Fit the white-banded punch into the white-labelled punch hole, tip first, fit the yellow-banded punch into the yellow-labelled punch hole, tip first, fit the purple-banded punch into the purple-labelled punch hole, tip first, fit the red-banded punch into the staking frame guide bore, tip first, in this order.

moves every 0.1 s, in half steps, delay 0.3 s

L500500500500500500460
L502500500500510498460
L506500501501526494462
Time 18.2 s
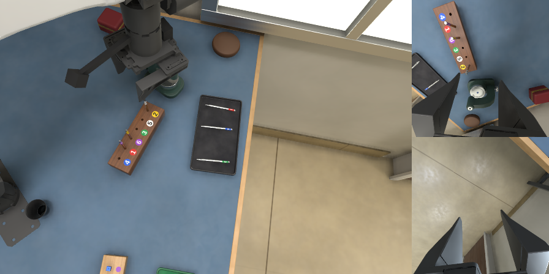C571 R565622205500600501438499578075 L472621321501600500437501577075

L508500501501542492500
L510498502502552490500
L512496500502558490500
L514498498502560490500
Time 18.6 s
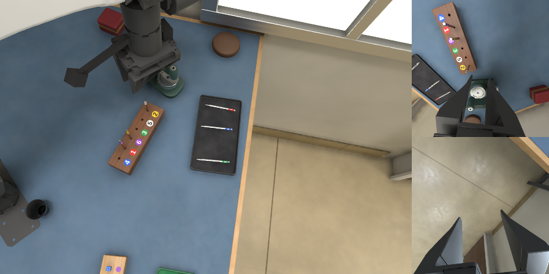C571 R565622205500600501438499578075 L472622321501600500440501580031

L515498494502560490500
L515498492502560490500
L517498493502560488500
L517498493504558488500
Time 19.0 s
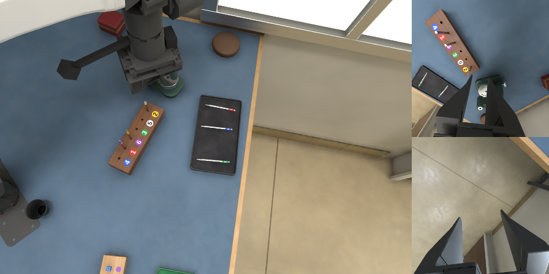C571 R565622205500600501438499578075 L474621320504600500461502592031

L519498493504560488500
L521496493504560490500
L521496495502560490500
L519496495502558490500
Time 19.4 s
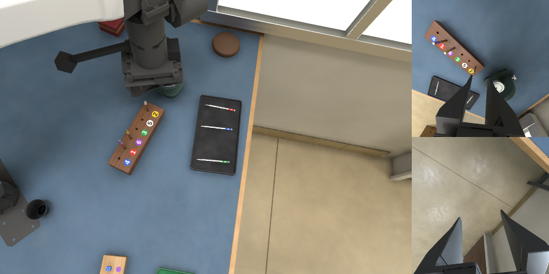C571 R565622205500600501438499578075 L475621318508600499486502599031

L515496494502558490500
L513496494502556490500
L511498494501550492500
L509498495501540492500
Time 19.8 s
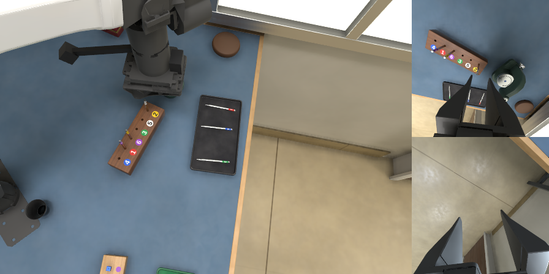C571 R565622205500600501438499578075 L477621317510599497512501599031

L507498497501528494500
L504498499
L504498501501508496500
hold
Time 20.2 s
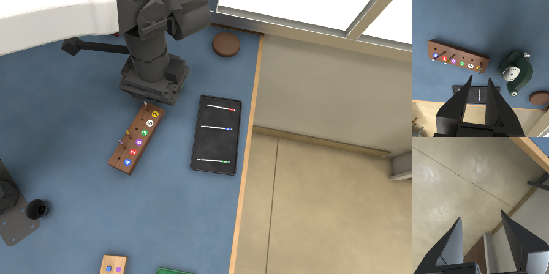C571 R565622205500600501438499578075 L478621316512599495533500594031

hold
L519512505504496486500
L533526511506492477500
L537550512506490473500
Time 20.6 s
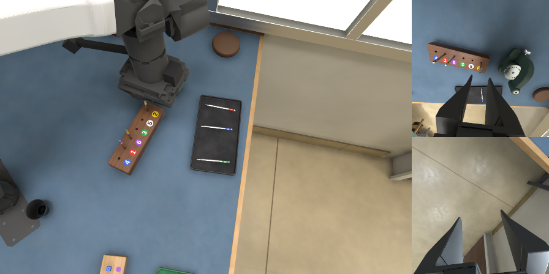C571 R565622205500600501438499578075 L478621316512599495537500593031

L535566512
L525576508505494483500
L515576506502496490500
L510562504501498494500
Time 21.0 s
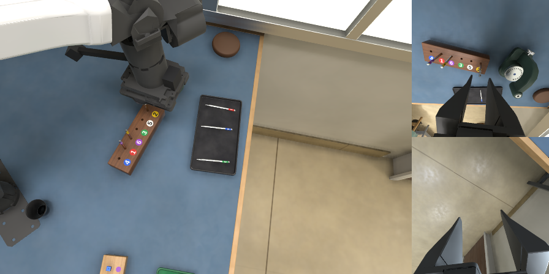C571 R565622205500600501438499578075 L479626316517598496534497594031

L506546501500498498500
L504530499
L502516498498498498500
hold
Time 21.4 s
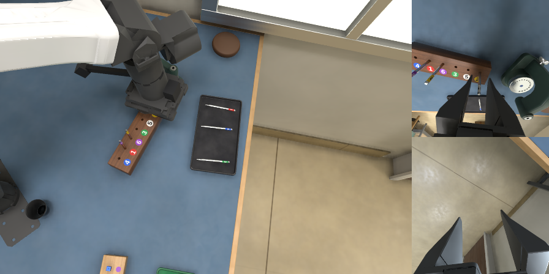C571 R565622205500600501438499578075 L479636316519598497533497594031

hold
hold
L502504498498500500470
hold
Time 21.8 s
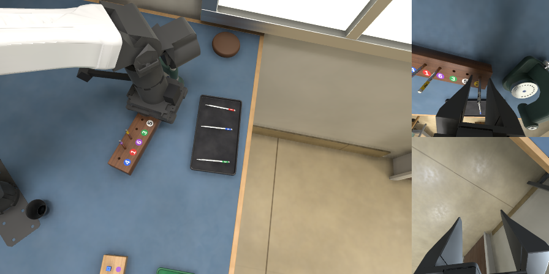C571 R565622205500600501438499578075 L479639316519598497533497594031

hold
L502502498
hold
hold
L495490495498500502500
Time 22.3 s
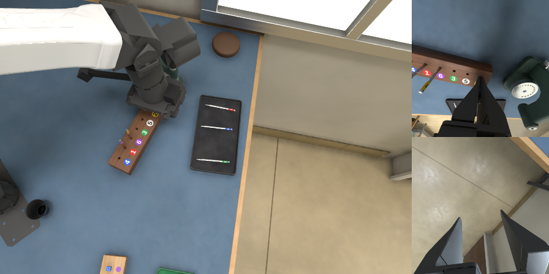C571 R565622205500600501438499578075 L479639316519598496533497594004

L489478492497500504500
L487464492
L487456490497498504500
L486456486500498502500
L485462479
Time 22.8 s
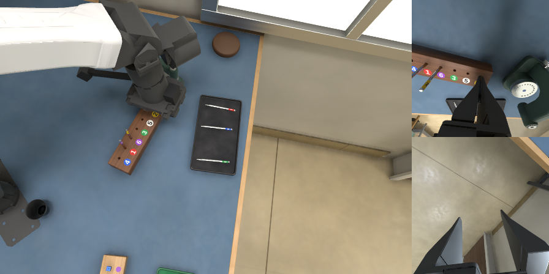C571 R565622205500600501438499578075 L479638316519598496533497594004

L488474476502498498500
L492488474503498496500
L493502479
L496510485
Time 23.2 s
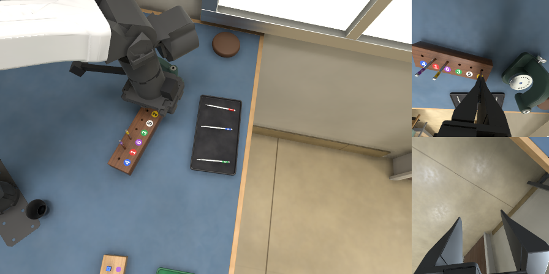C571 R565622205500600501438499578075 L478631314520598497533496594004

L499510494502498498500
L500506498
hold
hold
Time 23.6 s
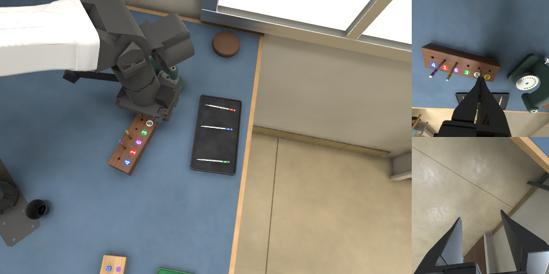C571 R565622205500600501438499578075 L476632310520598496533497594004

hold
L500498500500494500500
L498498500500492500500
L498500500
L498504500500494502500
L498510500499496504500
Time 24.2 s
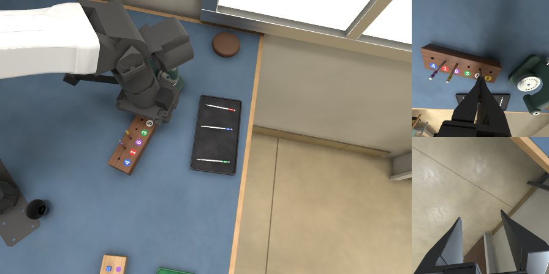C571 R565622205500600501438499578075 L476633310520598497533496594004

L498512500497498504500
L498512502
L500508502499498504500
hold
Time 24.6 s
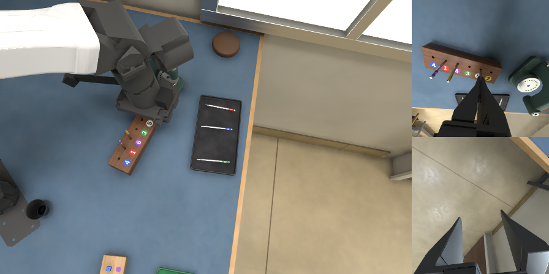C571 R565622205500600501438499578075 L476633310520598496531497595004

hold
hold
hold
L509508506503500492500
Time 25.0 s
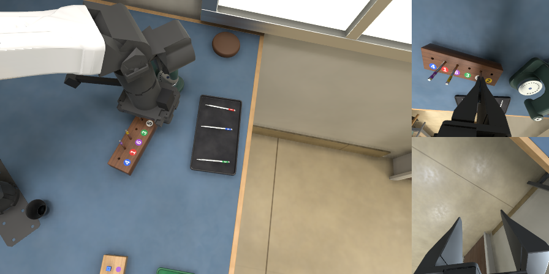C571 R565622205500600501438499578075 L476634310518598496531499595004

L519518509504502486500
L513526506
L510526504502502488500
L506518501501502492500
hold
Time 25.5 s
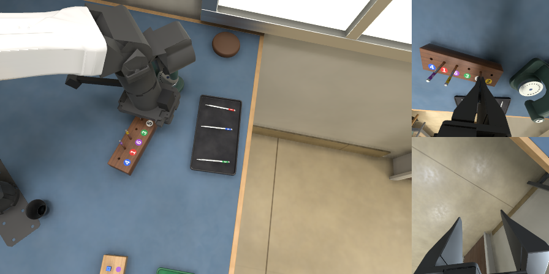C571 R565622205500600501438499578075 L476636310519598496531498595004

hold
L508502501501502496514
hold
hold
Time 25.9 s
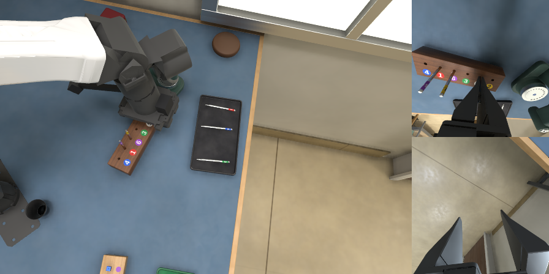C571 R565622205500600501438499578075 L476639310521598496531497595004

hold
hold
hold
L491480494497502504500
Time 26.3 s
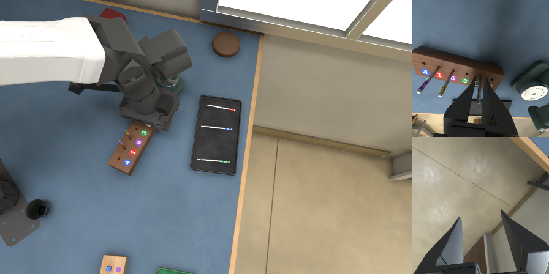C571 R565622205500600501438499578075 L476639310522597497531496595018

L480458489494500509500
L478430488494494509500
L478414488496486510512
L478424486497472508500
L478444484497458508500
L473470479494446509500
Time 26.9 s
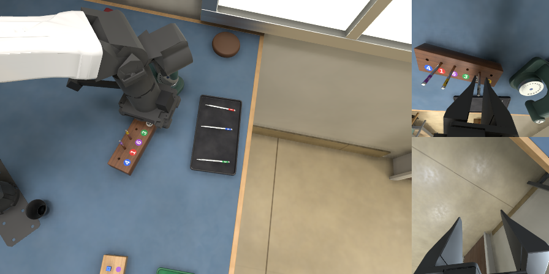C571 R565622205500600501438499578075 L477633310522597497531496595022

L473488477494440509500
L475496478494438509500
L477498478495436507500
L481500479497436508500
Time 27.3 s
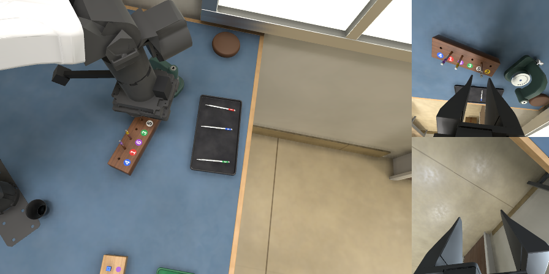C571 R565622205500600501438499578075 L475625309521598499518497598030

L483500479497436506500
L487498480497436506500
L489498480497436504500
L491498482497438504500
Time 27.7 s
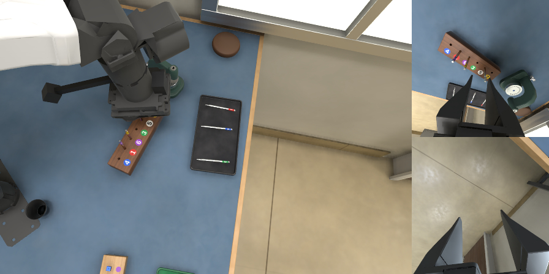C571 R565622205500600501438499578075 L473624306518598501492500600030

L491498482497438504500
L493500483499438504500
L495500483499436504500
L494500485500436502500
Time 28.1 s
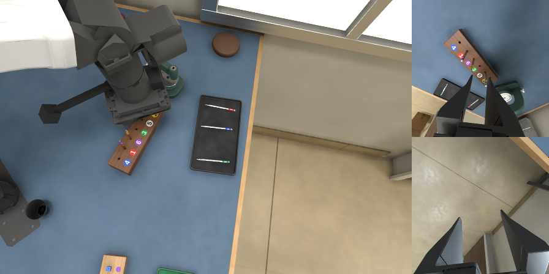C571 R565622205500600501438499578075 L471624303516599504465502594030

L496500487500436502500
L498500489500436502500
L500500490502436500500
L500500490502438500500
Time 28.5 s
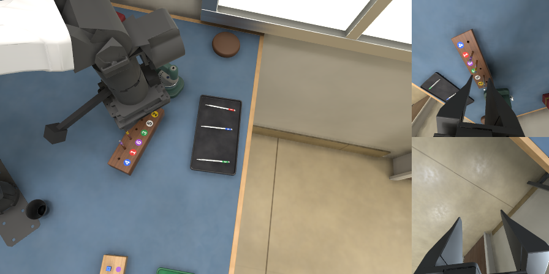C571 R565622205500600501438499578075 L471624301513599507442502581030

L500500490502438500500
L501500492502440500500
L503500492502442500500
L501500494502452500500
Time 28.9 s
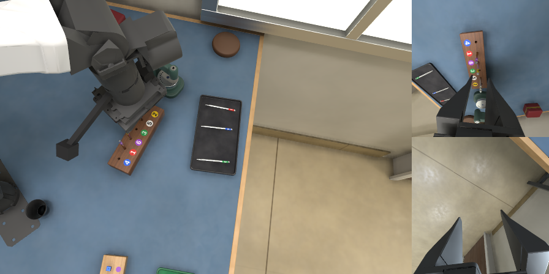C571 R565622205500600501438499578075 L471625300511599510422502563030

L499500496502462500500
hold
L496500499502486500500
hold
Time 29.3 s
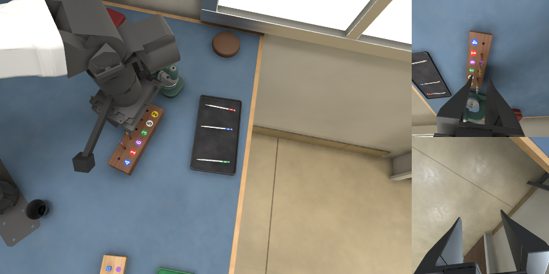C571 R565622205500600501438499578075 L471625298508599513408502539030

hold
L515520510503500492500
L529542519502504486500
L531564519503502484500
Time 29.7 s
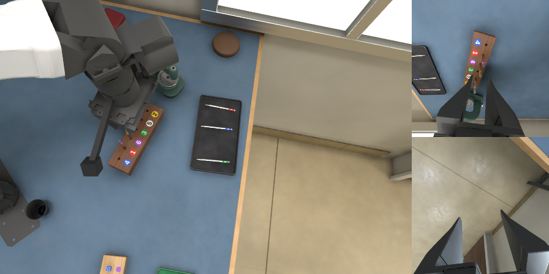C571 R565622205500600501438499578075 L471625298507599514406503533030

L528574517
L517568509502502488500
L507552505501500492500
L504532503501500496500
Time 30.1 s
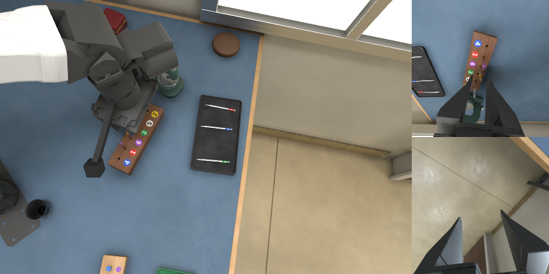C571 R565622205500600501438499578075 L472629299508599513406504533030

L504518501
L504508501498502498500
hold
hold
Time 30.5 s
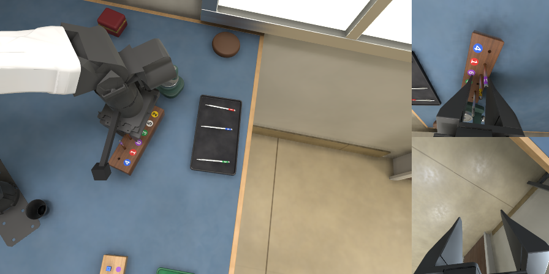C571 R565622205500600501438499578075 L472638299510599513406506532030

L502502498498502498470
hold
hold
hold
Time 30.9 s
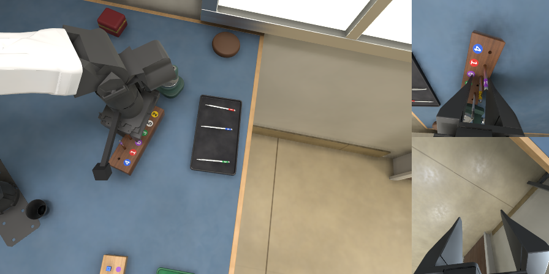C571 R565622205500600501438499578075 L472639300511599513406506532026

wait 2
L495488495498500502500
L489474492495500505500
L487456492495498505500
L493444493
L517446505497500506500
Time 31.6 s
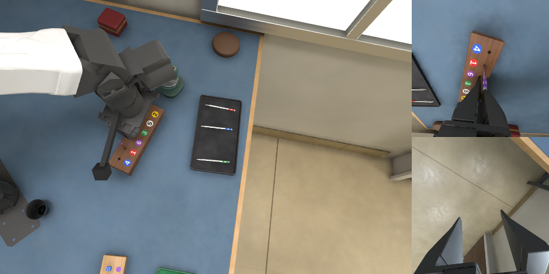C571 R565622205500600501438499578075 L472639299511599513406506532004

L545454521499502506500
L562472557500506502500
L559488586500508500500
L533504595500506498500
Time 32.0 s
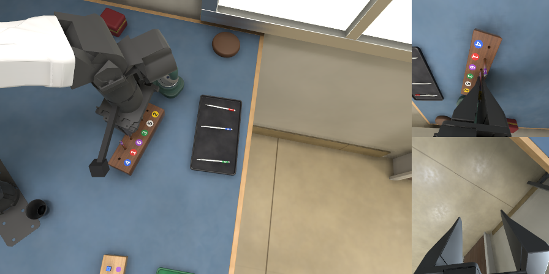C571 R565622205500600501438499578075 L472632300511599513406506532004

L507514584503504496500
L487522553500502498500
L486524526500502500500
L492520509498502500500
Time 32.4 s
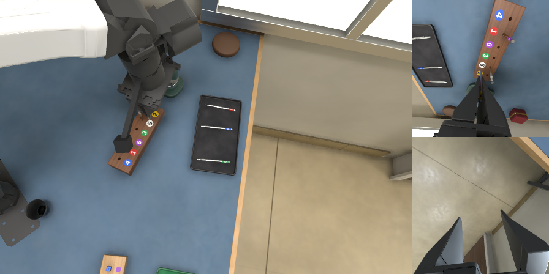C571 R565622205500600501438499578075 L482629311512598514406507533004

L500514500498502500500
L502506498
hold
hold
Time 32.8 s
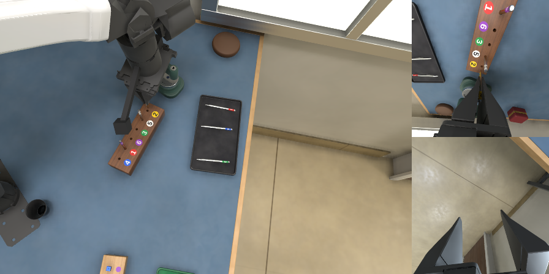C571 R565622205500600501438499578075 L480632317511598515406506532004

L502506498498510500500
L500510498496518501500
hold
L502508498498512500500
hold
